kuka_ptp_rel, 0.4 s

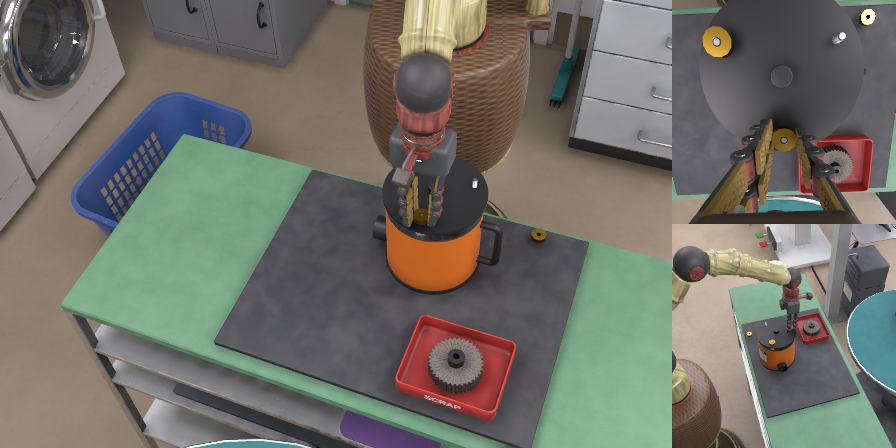R joints 4 11 28 87 0 54 -167, 607 -35 1080, 0 0 -100, 29 96 0, 25. Torso joints 266. Base. Camera 1472 -16 2124, -62 -12 -78, -10 99 -7

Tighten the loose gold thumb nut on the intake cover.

PTP_REL {A1 -0.01, A2 0.06, A3 -0.04, A4 -0.05, A5 -0.04, A6 0.10, A7 36.99}
GRIP(15.8)
